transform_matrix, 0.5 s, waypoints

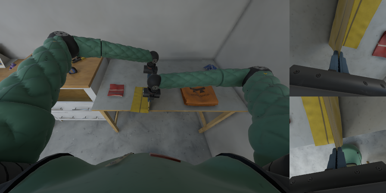R 551 -36 959, 9 11 -99, -1 -99 -11, 2. L 792 -37 956, 5 10 -99, 1 99 10, 2. Base. Head 0 53. Camera 141 -2 1552, 60 0 -80, 0 -100 0
right matrix: 0.996 -0.010 0.092 0.551 -0.020 -0.994 0.107 -0.036 0.091 -0.108 -0.990 0.959; gripper: 0.002
left matrix: -0.999 0.009 0.052 0.792 0.014 0.995 0.104 -0.037 -0.051 0.104 -0.993 0.956; gripper: 0.002
base: 0.000 0.000 0.000
head: 0.000 0.919

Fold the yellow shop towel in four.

right matrix: 0.996 -0.020 0.084 0.550 -0.023 -0.999 0.039 -0.022 0.083 -0.041 -0.996 0.955; gripper: 0.000
left matrix: -0.999 0.018 0.051 0.792 0.019 0.999 0.035 -0.029 -0.051 0.036 -0.998 0.955; gripper: 0.000
base: 0.000 0.000 0.001
head: -0.001 0.919
